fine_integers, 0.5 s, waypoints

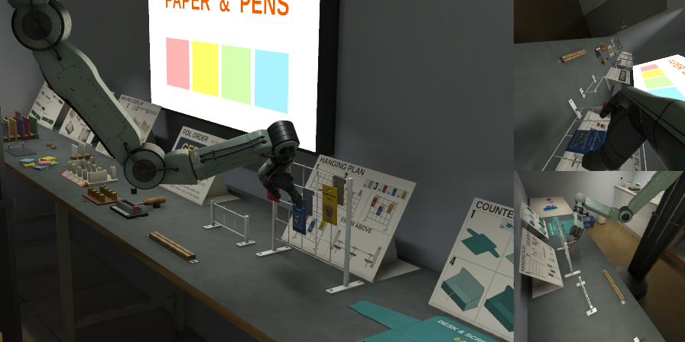R 659 -215 227, 55 -5 -83, 8 100 -1, 53, tips 19 7 149, 19 105 150, 8 52 89, -13 49 79. Base. Camera -641 -1647 796, 62 74 -25, 77 -64 1
65882,-21537,22727,973,25518,-402,5270,1926,688,14898,1906,10529,14977,776,5207,8851,-1326,4873,7870,0,0,0

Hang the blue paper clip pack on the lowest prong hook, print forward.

56784,-20757,23734,996,23367,-385,5292,1926,655,14895,1910,10559,14976,778,5211,8864,-1326,4876,7991,2,-1,1
